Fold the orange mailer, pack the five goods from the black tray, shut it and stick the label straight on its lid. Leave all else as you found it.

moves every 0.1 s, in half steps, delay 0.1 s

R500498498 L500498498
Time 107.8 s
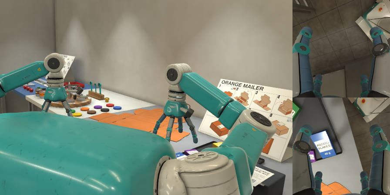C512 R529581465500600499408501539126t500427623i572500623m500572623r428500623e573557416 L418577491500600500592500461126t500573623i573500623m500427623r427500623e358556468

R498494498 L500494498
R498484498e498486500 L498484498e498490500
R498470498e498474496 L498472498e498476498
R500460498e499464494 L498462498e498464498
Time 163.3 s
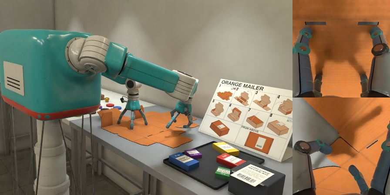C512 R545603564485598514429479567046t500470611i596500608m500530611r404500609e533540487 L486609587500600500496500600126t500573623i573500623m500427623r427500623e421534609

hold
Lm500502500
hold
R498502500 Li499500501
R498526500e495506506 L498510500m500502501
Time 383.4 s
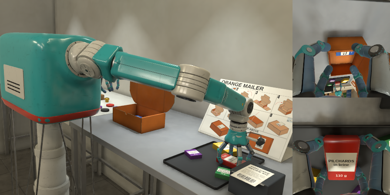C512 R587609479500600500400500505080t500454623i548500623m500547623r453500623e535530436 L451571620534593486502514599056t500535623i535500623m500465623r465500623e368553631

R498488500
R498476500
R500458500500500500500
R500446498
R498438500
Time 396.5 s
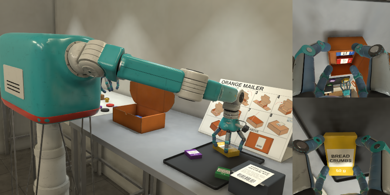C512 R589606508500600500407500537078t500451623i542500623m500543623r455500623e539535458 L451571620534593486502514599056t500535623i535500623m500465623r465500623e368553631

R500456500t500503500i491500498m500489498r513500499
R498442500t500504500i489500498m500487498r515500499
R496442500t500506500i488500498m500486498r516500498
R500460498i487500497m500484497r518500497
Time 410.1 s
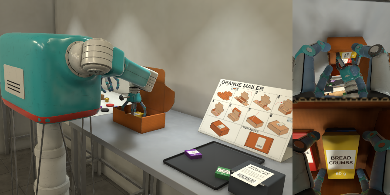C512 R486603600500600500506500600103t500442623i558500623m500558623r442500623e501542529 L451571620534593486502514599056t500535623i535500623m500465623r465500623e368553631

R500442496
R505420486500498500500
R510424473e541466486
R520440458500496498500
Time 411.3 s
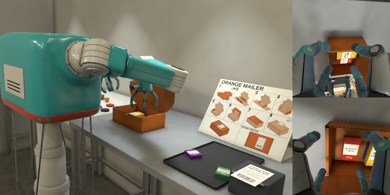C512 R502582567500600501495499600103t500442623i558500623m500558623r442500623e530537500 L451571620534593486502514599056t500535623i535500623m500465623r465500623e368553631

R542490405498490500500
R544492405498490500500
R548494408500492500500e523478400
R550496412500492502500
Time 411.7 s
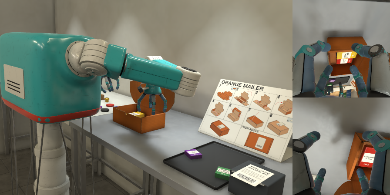C512 R511581546500600500488500599103t500442623i558500623m500558623r442500623e538535479 L451571620534593486502514599056t500535623i535500623m500465623r465500623e368553631

R556498414500490500500
R557502417498490500500
R561506419498490500500
R565508421500488500500
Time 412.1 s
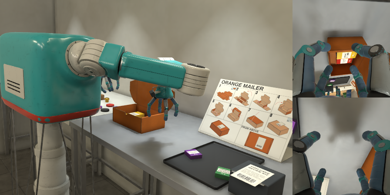C512 R523581528500600500482500598103t500442623i558500623m500558623r442500623e540530457 L451571620534593486502514599056t500535623i535500623m500465623r465500623e368553631

R567508423500488500500
R567508423500490500500
R569508424500490500500
R569508422500488498500
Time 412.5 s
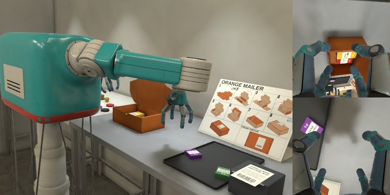C512 R538583511499600500474500596103t500442623i558500623m500558623r442500623e536523439 L451571620534593486502514599056t500535623i535500623m500465623r465500623e368553631

R567510421500488498500
R551506440500492500500
R525502470500496500500
hold
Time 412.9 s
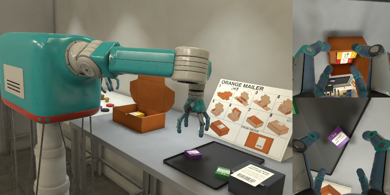C512 R551586496500600500466500594103t500442623i558500623m500558623r442500623e532516427 L451571620534593486502514599056t500535623i535500623m500465623r465500623e368553631

hold
hold
hold
R500512500t500503500i495500500m500496500r504500500
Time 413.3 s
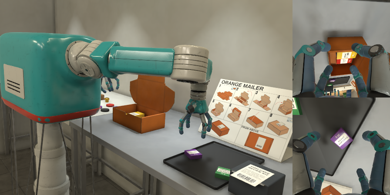C512 R552586495500600500466500594103t500442623i558500623m500558623r442500623e532516427 L451571620534593486502514599056t500535623i535500623m500465623r465500623e368553631

R500526500t500511500i488500500m500488500r512500500
R500532500i488500500m500488500
R498532500t500509500i488500500m500488500r512500500
R500532498t500505500i488500500m500488500r512500500
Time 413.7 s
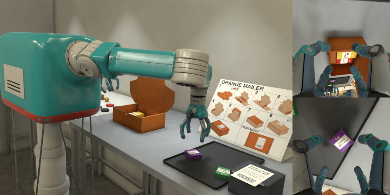C512 R552591495500600500466500594083t500452623i548500623m500548623r452500623e532518428 L451571620534593486502514599056t500535623i535500623m500465623r465500623e368553631

R500532498t500504500i490500500m500489500r511500500
R500532500t500505500i495500500m500495500r505500500
R498530500i496500500m500496500r504500500
R498530498t500505500i498500500
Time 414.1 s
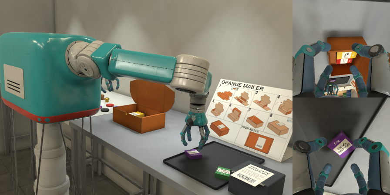C512 R553599495500600500466500594067t500457623i538500623m500538623r462500623e532523429 L451571620534593486502514599056t500535623i535500623m500465623r465500623e368553631

R500528498t500505500
R500524500t500502500
R500520500t500506499i489500498m500489498r510500498
R498518498t500502500i499500500m500499500r500500499
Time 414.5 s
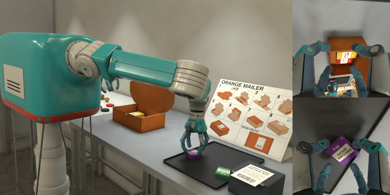C512 R553605495500600500466500594061t500462623i536500623m500536623r464500623e532526429 L451571620534593486502514599056t500535623i535500623m500465623r465500623e368553631

R498516498i501500500m500502500r498500500
R498510500
R498508498498500500500m500507502
Rm500507502r499500500
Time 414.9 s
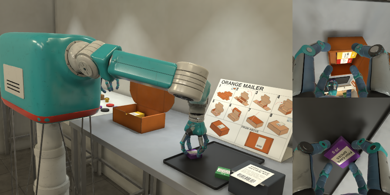C512 R552607495500600501466499594054t500464623i535500623m500531621r464500623e532528430 L451571620534593486502514599056t500535623i535500623m500465623r465500623e368553631

Rm500508503
R500506498m500509503
R502502496m500507502
R505494494m500501500
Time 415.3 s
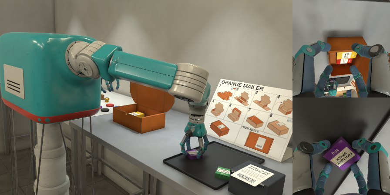C512 R553608495500600500466500594060t500464623i535500623m500538623r464500623e532529430 L451571620534593486502514599056t500535623i535500623m500465623r465500623e368553631

R505498492m500499500
R505502492m500497499
R502504496
R500504498
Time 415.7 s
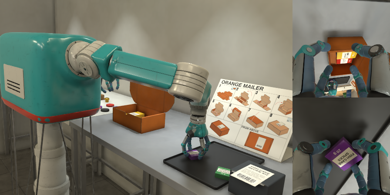C512 R554609493500600500466500594060t500464623i536500623m500538623r464500623e532528430 L451571620534593486502514599056t500535623i535500623m500465623r465500623e368553631

hold
R500500498
hold
hold
Rt500504500i496500500m500496500r504500500
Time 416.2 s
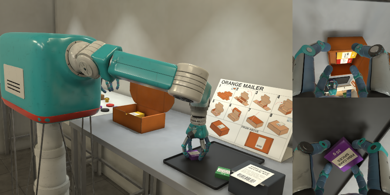C512 R554610493500600500466500594059t500464623i536500623m500537623r464500623e532529430 L451571620534593486502514599056t500535623i535500623m500465623r465500623e368553631

Rt500511500i489500500m500488500r512500500
Rt500511500
Rt500505499i492500498m500491498r508500498
Rt500518491i473500487m500472487r523500488
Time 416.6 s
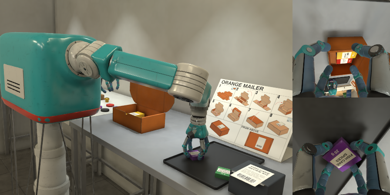C512 R554610493500600500466500594051t500469624i531500624m500533624r471500624e532529430 L451571620534593486502514599056t500535623i535500623m500465623r465500623e368553631

Rt500530483i459500473m500457473r538500475
Rt500533480i456500469m500455469r540500471
Ri457500470r539500473
Rt500531482
hold
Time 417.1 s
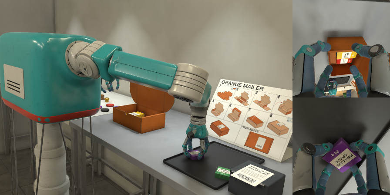C512 R554610493500600500466500594047t500471622i529500622m500531623r473500621e532529430 L451571620534593486502514599056t500535623i535500623m500465623r465500623e368553631

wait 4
R498496500
R498486500
R498474500
R500458498
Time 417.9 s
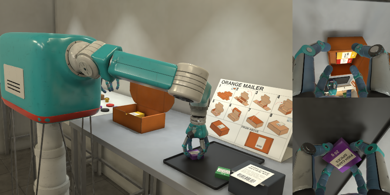C512 R554609493500600500466500594047t500471622i529500622m500531623r473500621e532528430 L451571620534593486502514599056t500535623i535500623m500465623r465500623e368553631

R500446498
R498440500
R498442500
R500462500
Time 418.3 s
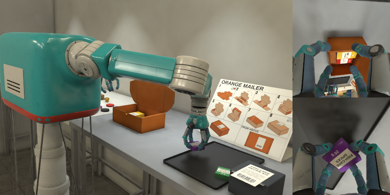C512 R554599493500600500466500594047t500471622i529500622m500531623r473500621e532523428 L451571620534593486502514599056t500535623i535500623m500465623r465500623e368553631

R500486498
hold
hold
Rm501456469r539500474
hold
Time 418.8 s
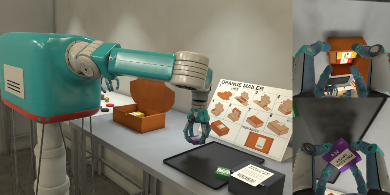C512 R554594493500600500466500594047t500471622i529500622m500531622r473500621e532520427 L451571620534593486502514599056t500535623i535500623m500465623r465500623e368553631

hold
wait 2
R471486534500496500500e510506521
R444474569500492500500e520514544
R434468587500488500500
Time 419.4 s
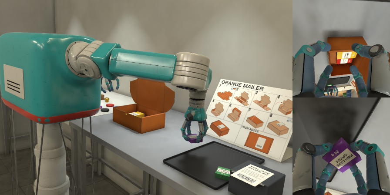C512 R550593498500600500464500593047t500471622i529500622m500531622r473500621e532521429 L451571620534593486502514599056t500535623i535500623m500465623r465500623e368553631

R436468585500488500500
R434470585500488500500m501456470r538500475
R434470585500488500500m501456470
R434470585500490500500m501456469
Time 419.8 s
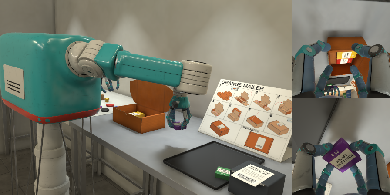C512 R536587517500600499455501590047t500471622i529500622m500531622r473500621e537526443 L451571620534593486502514599056t500535623i535500623m500465623r465500623e368553631

R436472585500490500500m501456469
R438478587502488502500m501456469
R444484590502488502500m501456470
R448490592500488500500m501456470
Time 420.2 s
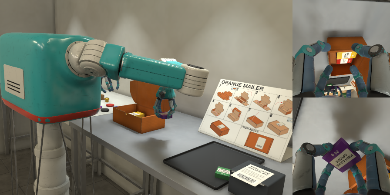C512 R523582536500600500448500586047t500471622i529500622m500531622r473500621e540531463 L451571620534593486502514599056t500535623i535500623m500465623r465500623e368553631

R450496594500490500500m501456470
R452504596500490500500m501456469
R456510597500488500500m502456469
R455510599502488500500m502456470
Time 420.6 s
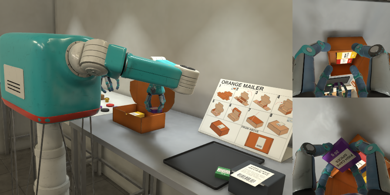C512 R513582557500600499441501581047t500471622i529500622m500531622r473500621e536534486 L451571620534593486502514599056t500535623i535500623m500465623r465500623e368553631

R455510599502490500500m502456470r538501476
R457512599502490498500i457500470m502456470
R460510593502490498500m502456469
R473506558m502456469
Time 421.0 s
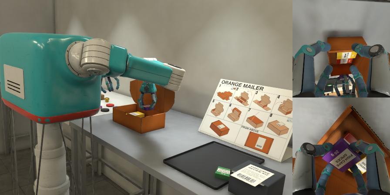C512 R503585579500600499435500576047t500471622i529500622m500531622r473500621e526535507 L451571620534593486502514599056t500535623i535500623m500465623r465500623e368553631

R490500517502498500500m502456470
Rm502456469
Rm502456469
R498500500m502456469
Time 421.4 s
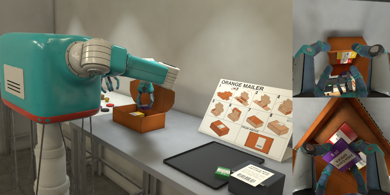C512 R501586583500600500433500575047t500471622i529500622m500531622r473500621e521535514 L451571620534593486502514599056t500535623i535500623m500465623r465500623e368553631

R498524500m502456469r538501476
R500550498m502456469r538501476
R500558496m502456469r538501476
R500552498m502456469r538501476
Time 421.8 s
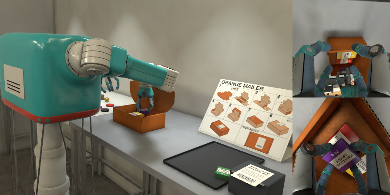C512 R502593583500600500434500575047t500471622i529500622m500531622r473500621e521538513 L451571620534593486502514599056t500535623i535500623m500465623r465500623e368553631

R500542498m502456469r538501476
R498532498i457501469m502456469r538501476
R498524498m502456469r538501476
R498516500m502456469r538501476
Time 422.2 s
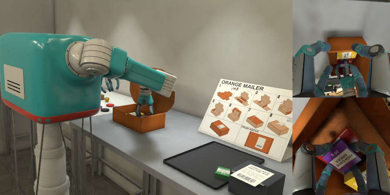C512 R501603583500600500433500575047t500471622i529500622m500531622r473500621e519543513 L451571620534593486502514599056t500535623i535500623m500465623r465500623e368553631

R500508498m502456469r538501476
Rm502456469r538501476
Rm502456469
R498496500m502456469r538501477
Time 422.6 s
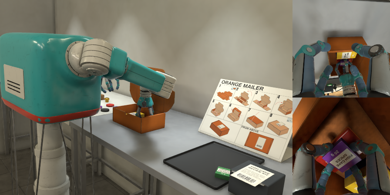C512 R502605583500600500434500575047t500471622i529500622m500531622r473500621e518544513 L451571620534593486502514599056t500535623i535500623m500465623r465500623e368553631

Rt500524488i465501479m502464479r531501484
Rt500509497i486500495m501486495r511500496
Rt500499500i501500500m500501500r499500500
Rt500498500i502500500m500502500r498500500
Rt500497500i502500500m500502500r498500500
Rt500497500i503500500m500503500r497500500
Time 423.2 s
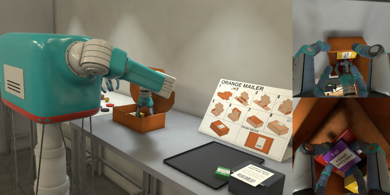C512 R502605583500600500434500575052t500468622i532500623m500534623r471500622e518544513 L451571620534593486502514599056t500535623i535500623m500465623r465500623e368553631

Rt500487500i513500500m500512500r485500500
Rt500480501i521500500m500519500r478500501
Rt500479501i522500500m500521500r476500501
Rm500514500
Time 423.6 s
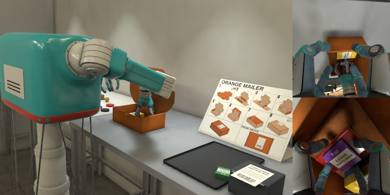C512 R502605583500600500434500575074t500456623i542500623m500543623r459500623e518544513 L451571620534593486502514599056t500535623i535500623m500465623r465500623e368553631

Ri508500500m500508500
Rt500497500
hold
Rt500498499r499500500
